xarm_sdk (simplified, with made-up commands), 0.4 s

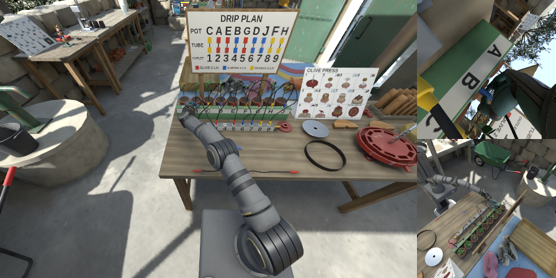R 748 245 949, 76 -62 -20, 63 78 -5, 1, tips 14 29 89, 15 48 91, 5 38 53. Base. Head 1 50. Camera 15 161 1491, 64 1 -77, 2 -100 0
arm.set_servo_cartesian([748.3, 245.0, 949.1, -166.9, 78.0, 154.1])
arm.set_gripper_position(14)
arm.move_thumb(13.6, 28.7, 89.3)
arm.move_index(15.5, 47.8, 90.9)
arm.move_middle(5.5, 37.5, 52.8)
base.move(0.0, 0.0, 0.0)
head.move(1.1, 50.1)

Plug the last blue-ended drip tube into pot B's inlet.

arm.set_servo_cartesian([745.2, 247.1, 946.0, -164.6, 77.8, 156.4])
arm.set_gripper_position(44)
arm.move_thumb(13.9, 25.9, 89.5)
arm.move_index(15.4, 49.0, 91.1)
arm.move_middle(5.4, 37.5, 52.9)
base.move(0.0, 0.1, 0.0)
